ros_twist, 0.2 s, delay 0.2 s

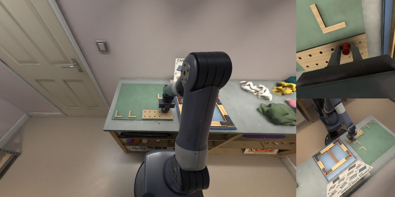R 448 36 38, 0 1 -100, 1 -100 -1, 30. Base. Camera 19 155 682, 65 1 -76, 2 -100 0

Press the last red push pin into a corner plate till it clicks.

twist: {linear: {x: 0.000, y: 0.000, z: 0.000}, angular: {x: 0.00, y: 0.00, z: 0.00}}
gripper: {position: 0.000}
cmd_vel: {linear: {x: 0.000, y: 0.000}, angular: {z: 0.00}}
